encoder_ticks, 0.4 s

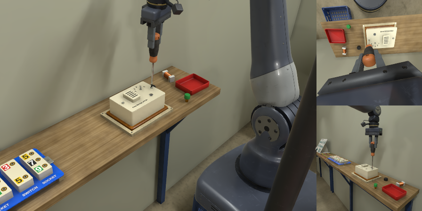R joints 0 28 72 1 78 -21, 540 3 252, 3 2 -100, -35 94 0, 31. Torso joints 524. Base. Camera -242 671 720, 61 -55 -57, -64 -76 4
2050,2371,2866,2059,2932,1814,31,524,0,0,2048

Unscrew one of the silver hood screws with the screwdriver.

2056,2379,2859,2067,2940,1176,22,524,0,0,2048
